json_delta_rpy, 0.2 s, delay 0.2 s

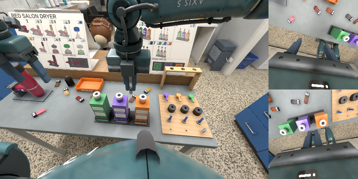R 355 41 223, 0 -2 -100, 0 -100 2, 11. L 331 351 256, 1 0 -100, 6 -100 0, 76. Base. Head 5 46. Camera 109 7 464, 69 6 -72, 9 -100 0

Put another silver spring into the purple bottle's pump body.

{"right": {"position": {"x": 1.7, "y": 9.3, "z": -7.2}, "grip": 0.00}}
